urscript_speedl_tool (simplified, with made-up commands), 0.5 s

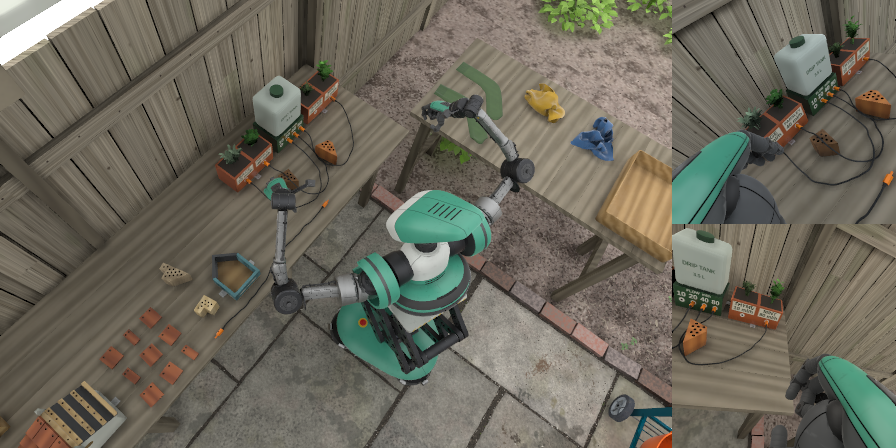R 468 1368 1075, -20 97 -12, -51 0 86, 17, tips 17 24 106, 17 70 108, 6 43 75, -10 40 66, -22 39 59. L -65 1371 735, 20 97 11, 50 -1 -86, 96, tips 15 12 123, 21 -106 124, 4 -106 125, -13 -107 122, -28 -104 102. Base. Camera 1678, 7 91 42, 100 -8 0

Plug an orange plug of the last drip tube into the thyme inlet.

right: speedl(in_tool([0.000, 0.000, 0.000, 0.00, 0.00, 0.00]), a=5)
right: rq_move(208)
right: set_thumb([0.000, 0.000, 0.000])
right: set_index([0.000, 0.000, 0.000])
right: set_middle([0.000, 0.000, 0.000])
right: set_ring([0.000, 0.000, 0.000])
right: set_little([0.000, 0.000, 0.000])
left: speedl(in_tool([0.000, 0.000, 0.000, 0.00, 0.00, 0.00]), a=5)
left: rq_move(0)
left: set_thumb([0.000, 0.000, 0.000])
left: set_index([0.000, 0.000, 0.000])
left: set_middle([0.000, 0.000, 0.000])
left: set_ring([0.000, 0.000, 0.000])
left: set_little([0.000, 0.000, 0.000])
set_base([-0.126, -0.023, -0.365])
